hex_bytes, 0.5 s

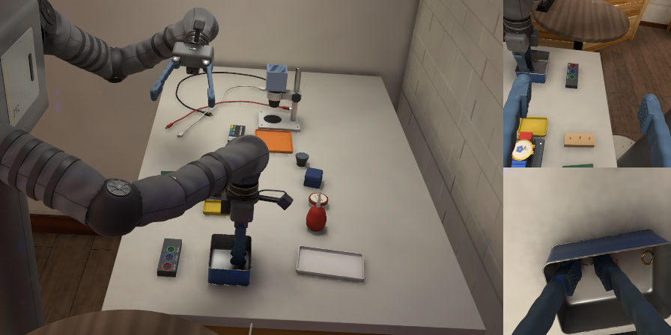R 32 926 1134, 0 100 -5, 0 -5 -100, 15. L -119 684 1419, -10 40 -91, -99 -1 11, 124. Camera 944, 3 52 85, 100 -7 0

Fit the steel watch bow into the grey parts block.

80A7EE83782F801800E10800800800800800800000
